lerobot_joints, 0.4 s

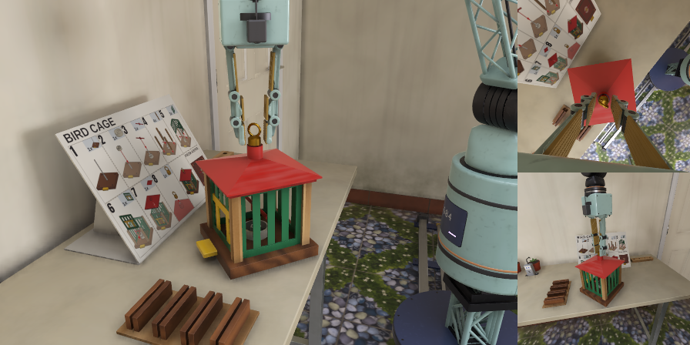R joints -20 26 96 0 58 106, 732 261 259, 0 0 -100, -100 -7 0, 39. Torso joints 32. Base. Camera 767 1031 475, -5 -93 -37, -100 6 -1
{"j1.pos": -20.4, "j2.pos": 25.9, "j3.pos": 95.7, "j4.pos": 0.0, "j5.pos": 58.3, "j6.pos": 106.2, "grip.pos": 22, "t1.pos": 32.5, "forward.pos": 0.0, "left.pos": 0.0, "turn_left.pos": 0.0}

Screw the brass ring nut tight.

{"j1.pos": -20.5, "j2.pos": 25.9, "j3.pos": 95.7, "j4.pos": -0.2, "j5.pos": 58.4, "j6.pos": 69.7, "grip.pos": 22, "t1.pos": 32.5, "forward.pos": -0.1, "left.pos": 0.1, "turn_left.pos": 0.0}
